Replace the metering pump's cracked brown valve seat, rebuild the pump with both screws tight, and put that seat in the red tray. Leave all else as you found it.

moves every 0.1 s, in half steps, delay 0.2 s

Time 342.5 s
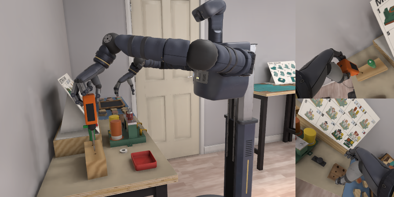C512 R463561576500600500403500477085t515497625i521596625m504596625r487598621l473595607e529520651 L445542436502600500594498534036t513479624i524428625m506427625r490457556l478458550e539506410

L501508501
L501508501
L501508501
L501506501
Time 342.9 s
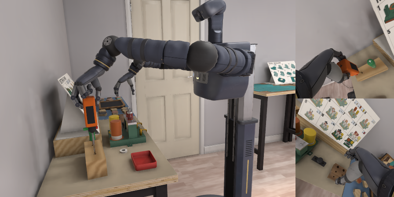C512 R463561576500600500403500477085t515497625i521596625m504596625r487598621l473595607e529520651 L445544436502600500594498535036t512479624i524428625m506427625r490457556l478458550e539507409

hold
hold
hold
L501520501
L501544501499496501500
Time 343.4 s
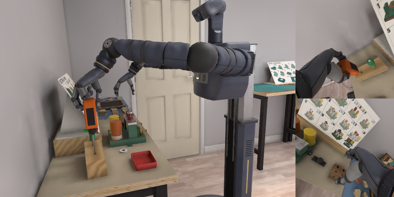C512 R463561576500600500403500477085t515497625i521596625m504596625r487598621l473595607e529520651 L445545436502600500594498535036t512478624i524428625m506427625r490457556l478458550e539508409

L503558500
L501556501e504518496
L500538500
L500516500
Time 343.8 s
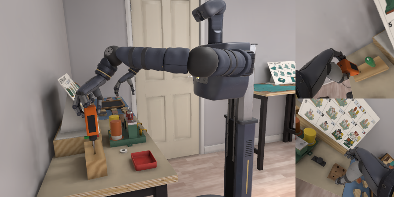C512 R463561576500600500403500477085t515497625i521596625m504596625r487598621l473595607e529520651 L445554436502600499593499536036t512478624i524428625m506427625r490457556l478458550e539512409

hold
hold
hold
Ri500501500
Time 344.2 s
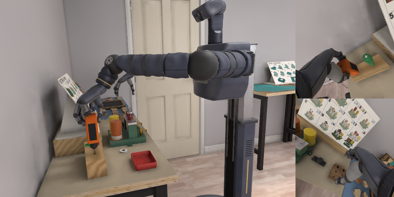C512 R463561576500600500403500477085t515497625i521596625m504596625r487598621l473595607e529520651 L445560436502600499593499536036t512478624i524428625m506427625r490457556l478458550e539513408

Rt500498500i501503500m501502500r500492500l499501500
Rt500495499i502506500m501505500r500471494l501482504
Rt500493498i502507499m502508500r502446469l505453492
Rt500493499i502506499m502508500r503455452l507445466
Rr502478456l503468453
Rr501496477
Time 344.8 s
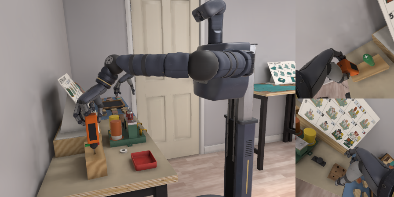C512 R463561576500600500403500477095t515492624i523603625m505601625r488562611l475571610e529520651 L445560436502600499593499536036t512478624i524428625m506427625r490457556l478458550e539513408

Rl500501487 L501498501
Rr500500498l501500497
Rt500513501i500491501m500492500r500500498l501500496 Lt502485497i499508499m500508498
Rt500517501i500488501m500488500 Lt501500500i500501500m500501500
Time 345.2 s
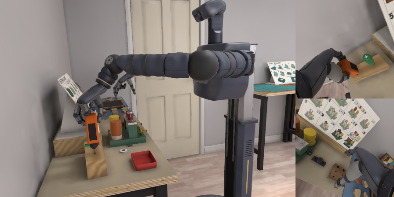C512 R463561576500600500403500477096t515487623i524606624m506606625r490540568l478539563e529520651 L445560436502600499593499536036t512478624i524428625m506427625r490457556l478458550e539513408

Rt500514501i500486501m500488500 Lt500501500i500499500m500499500
Ri500488500m500488500 Lt500502500i500497500m500497500
Rt500505500i500495500m500494500 Lt499502500i500496500m500496500
Rt500504500i500496500m500495500 Lt500508500i500492500m500492500r500501502l500501501
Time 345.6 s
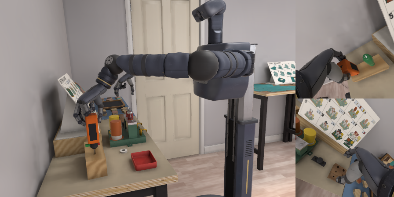C512 R463561576500600500403500477076t515503624i524594625m506595625r490540566l479539560e529520651 L445560436502600499593499536039t513481624i524427625m506426625r490457556l478458550e539513408

Ri500499500m500499500 L501486499t501507500m500494500r500503504l501502505
Rt500509500i500495500m500495500r500501498l500501498 L501464499t502505500m500497500r500501505l501501504
Rt500502500i500499500m500498500r500501500l500501500 L500448500t502501500r500501503l501502504
Rt501510499i500495500m500494499r500500499l500500499 L501444501r500500502l500501504
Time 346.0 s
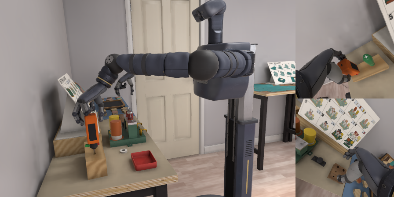C512 R463561576500600500403500477064t515508624i524586626m506588625r490540566l479539560e529520651 L445558436502600499593499536053t513487624i524419626m507418625r490458558l478460552e539513408

Rt500496500i500501500m500501500r500500501l500500501 L501456501t501500500r500500502l500500504
Rm500501500 L500480500r500500502
Lr500500502l501500502
Lr500500502
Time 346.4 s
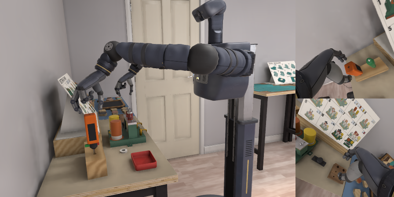C512 R463561576500600500403500477053t516515624i524583626m506583625r490540565l478539559e529520651 L445547436502600499593499536055t514488624i524418625m507418625r490459562l478461558e539509409

Lr500500502
L501500501r500500502
hold
Li500499500
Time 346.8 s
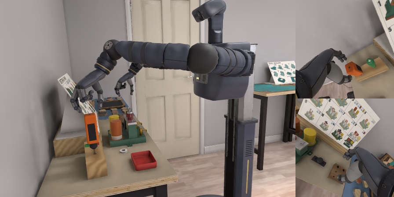C512 R463561576500600500403500477062t515509625i524585626m506585625r490540566l478539560e529520651 L445547436502600499593499536055t515488624i524418625m507418625r490459565l479461560e539508409

Lt500505501i500493501m500496501r500500504l500500501
Lt500514501i499484501m499488501r499499526l501503513
Lt500520499i498483500m498481500r497474550l499491537
Lt501517497i498485497m498481499r497441548l495458546
Lr499442526l491439528
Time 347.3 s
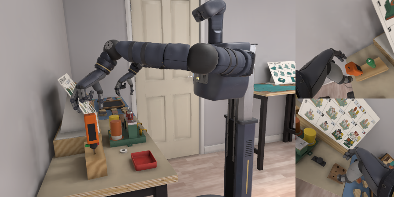C512 R463561576500600500403500477062t515509625i524585626m506585625r490540566l478539560e529520651 L445547436502600499593499536068t515495626i524409627m506413626r490461575l479463564e539508409

Lr500466505l494450504
Lt500502500r500486499l498474493
Lr500492499l500489495
hold
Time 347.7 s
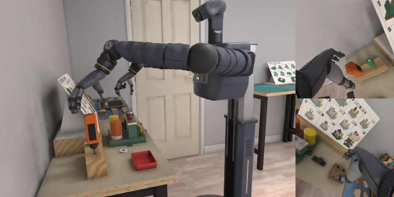C512 R463561576500600500403500477062t515509625i524585626m506585625r490540566l478539560e529520651 L445547436502600499593499536096t515511623i521398626m504394625r488401623l472407607e539508409

hold
L515500543500502500500t500488502i500506500m500508500r500508500l501505503
L530500586501504501500i500509500m500512500r500512500l501508504e493490507
L536498603501506501500t500486501i500510500m500512500r500511500
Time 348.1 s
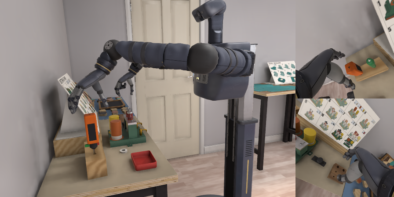C512 R463561576500600500403500477062t515509625i524585626m506585625r490540566l478539560e529520651 L445547436502600499593499536096t515512623i521399626m504394625r488394622l472396602e539508409

L537498602500506500500t500490499i500509499m500512500r500511500l500508503
L537502602t500491499i500510499m500512500r500511500l500507503
L536502600501504499500t500499500i500501500m500501500r500507500l500507502
L536500600501506499500t500487500i500506500m500504500r500505500l500507501e471488535
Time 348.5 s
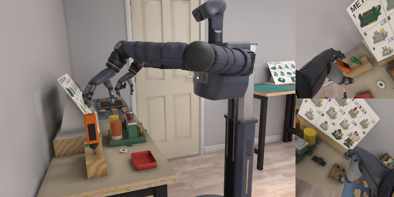C512 R463561576500600500403500477062t515509625i524585626m506585625r490540566l478539560e529520651 L452547457501600500595499533071t515496625i521410626m504409625r488408622l472405607e536507412

L536500600500506500500t500496500i500503500m500501500e469486540
L536504600500506500500t500487499i500509500m500506500e467490545
L536510600500504500500t500503500i499500500m500503500
L533526595501504501500i500498500
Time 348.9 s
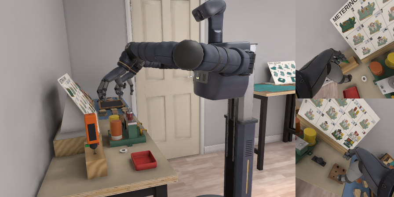C512 R463561576500600500403500477062t515509625i524585626m506585625r490540566l478539560e529519651 L460547479501600500596499529054t515486625i521418625m504415625r488416622l472415609e530505420

L531542591501506501500i500497500
L528562579
L524576565500504500500e474534547
L521586554e479536541
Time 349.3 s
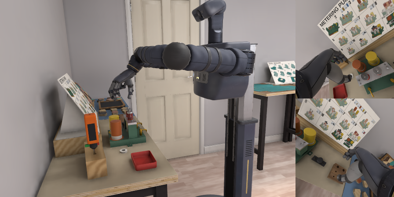C512 R463561576500600500403500477062t515509625i524585626m506585625r490540566l478539560e529519651 L468553500500600500597500526055t515488625i521418625m505418625r488417622l472415609e522507431

L516588545
L508570524500502500500
L502548507t500499500r500503500l500503500
L501540499t500492500i500504500m500502500
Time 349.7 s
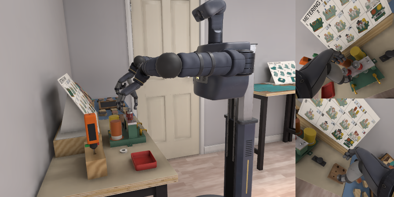C512 R463561576500600500403500477062t515509625i524585626m506585625r490540566l478539560e529520651 L473571513500600500597500524055t515489625i521418625m505418625r488417622l472415609e517515441

L501536499t500496500i500503500m499504500r500503500l500503500
L500524500t500496500i500505500m499505500r500505500l500506500
L500512500t500496500i500505500m500505500r500505500
Li500505500m500505500r500505500l500506500
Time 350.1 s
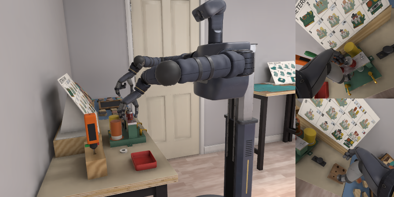C512 R463561576500600500403500476062t515509625i524585626m506585625r490540566l478539560e529519651 L473581514500600500597500523048t515484625i521420625m504420626r488420622l472418609e517521442

Lt500496500i500505500m500505500r500505500l500506500
Lt500499500i500501500m500501500r500506500
Lt500487498i500506499m500503499r500502499
Lt501475494i500512498m500505498r500504499
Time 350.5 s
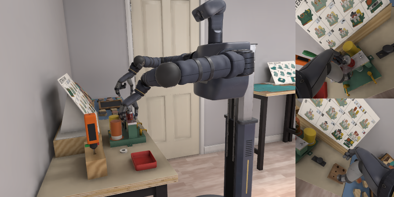C512 R463561576500600500403500477062t515509625i524585626m506585625r490540566l478539560e529519651 L473582514500600500597500523041t515482625i521425626m504425626r488425622l472426609e517522442

Lt502469491i500515497m500508498r500505499
Lr500504499
Lt502469491i499517496m501510498r500505499l500502500
Lm501510497
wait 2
L500480500
L500462500e499472499
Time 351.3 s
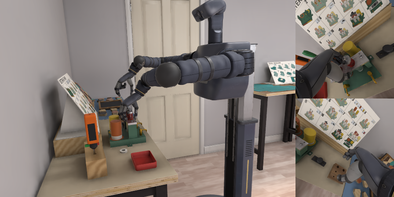C512 R463561576500600500403500477062t515509625i524585626m506585625r490540566l478539560e529519651 L473582514500600500597500523038t515479625i521426625m504426625r487426622l472430609e517522442

L500452500
L500448494
L489434471
R504500493t500504500i500496500m500496500 L476428443
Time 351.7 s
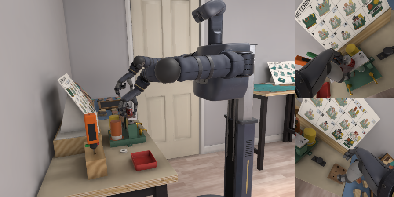C512 R463561576500600500403500477062t515509625i524585626m506585625r490540566l478539560e529520651 L473575514500600500597500523038t516479625i521426625m504426625r487426622l472430609e517518441

R508502459500502500500t500505500i500490500m500495500 L468432422
R515504421i500495500m500495500 L466440415e531470442
R515508406501504501500t500504500i500495500m500495500 L465444411e533472446
R515514406t500504500m500495500 L465446411e536478446
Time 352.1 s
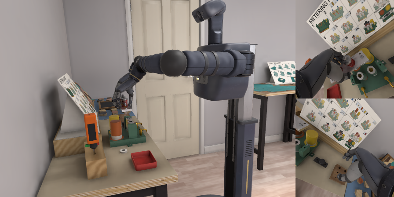C512 R464561570500600500403500477053t515512625i524578626m506581625r490540566l478539560e526521649 L467561501500600500597500523038t516479625i521426625m504426625r487426622l472430609e521512433

R517518410500504500500t500504500 L465446414501500501500e535482453
R517520410t500501500i500498500m500499500 L463446415e531478463
R517522410500504500500t500508499i500495499m500496499r500500499l501500499 L463444415e530480467
R517522410t500504500i500498500m500498500r500499500l501500500 L468448419e523486475
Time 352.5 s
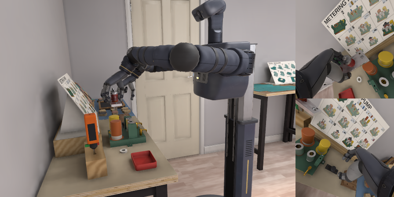C512 R467565549500600500402500480044t515517625i524576626m506576625r490540566l478539560e510524636 L459550481500600500597500523038t516479625i521426625m504426625r487426622l472430609e529507421

R517522410500502500500t500501500i500502500m500500501r500500501 L481466450e512492487
R516522411500504500500t500497500r500500501 Le503498497
R517524413i500502500m500501500
R517528416499502501500
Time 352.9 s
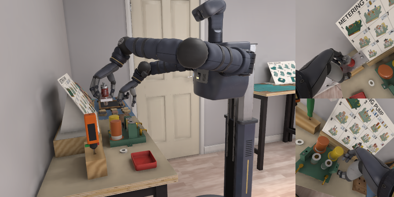C512 R471570529500600501402500482040t515520624i524574625m506575626r490540566l479539559e498528617 L453542467500600501597500523038t516479625i521426625m504426625r487426622l472430609e534504415

R516536420499504501500
R514542429
R509544457
R504540487e502518489
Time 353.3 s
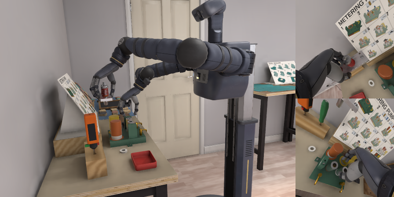C512 R474577510500600500401500485042t515518624i524575625m506575625r490540566l479539560e491534597 L453542468500600500597500523038t516479625i521426625m504426625r487426622l472430609e533504416

R502536504t500506500i500497500m500497500r500500499e503512503
R500534506t500503500r499500500e504514504
R501524501t500505500i500495500m500495500r500500501
R501510499500500500500t500504500i500495500m500495500r500500501
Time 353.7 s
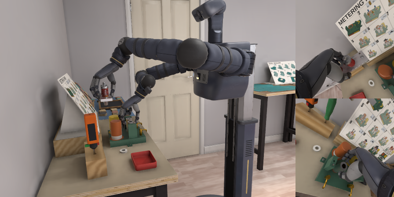C512 R474586507500600500401500485038t515521624i524574625m506574625r490540566l479539560e491538592 L453542468500600500597500523038t516479625i521426625m504426625r487426622l472430609e533504416

R503504500i500495500m500495500 Lt500469490r501504499
Rt500504500i500495500m500495500 L503496500
Rt500504500i500495500m500495500
Rt500499500i500495500m500499500
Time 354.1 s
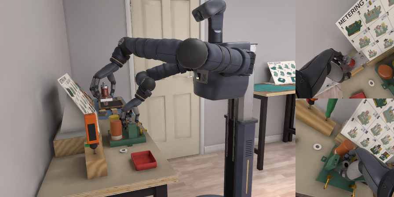C512 R474589507500600500401500485028t515525624i524568625m506568625r490540567l479539560e492540592 L453542468500600500597500523038t516479625i521426625m504426625r488426622l472430609e533504416

Rt500501500i500499500m500499500
Rt500510498i499497499m500496498r500500498l500500499
Rt501518495i499494498m500492497r500500497l500500497
Rt501516496r500500497
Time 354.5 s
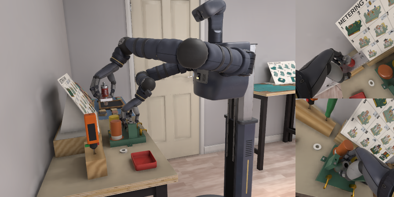C512 R474589507500600500401500485026t515524625i524565626m506566626r490540566l479539560e492540592 L453542468500600500597500523038t516479625i521426625m504426625r488426622l472430609e534504415

Rt501515496i499493498m500492497r500500497l501500497
Rt501515496m500491497r500500497
Rt501516496i499492498r500500497l501501498
Rr500500497l500500498
Rl500500498
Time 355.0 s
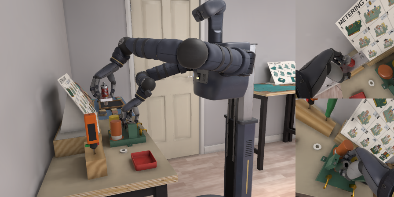C512 R474589507500600500401500485023t515527624i524564625m507566625r490540562l479540556e492540592 L453542468500600500597500523038t516479625i521426625m504426625r488426622l472430609e534504415

Rt502517495r500501497l500500498
Rt502518495m499491497l500501498
hold
R500496500m499490496r500501499l500501499
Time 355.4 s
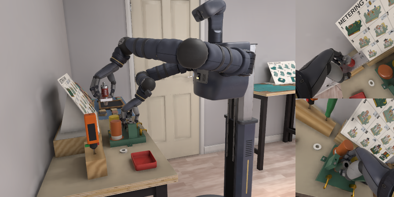C512 R474589507500600500401500485023t515527624i524564625m507565625r490540558l479540553e492540592 L453542468500600500597500523038t516479625i521426625m504426625r488426622l472430609e534504415

R500480500
R507460501
R534444507r499501499l500501499
R564436510500498500500t502519494i499491497e493474496
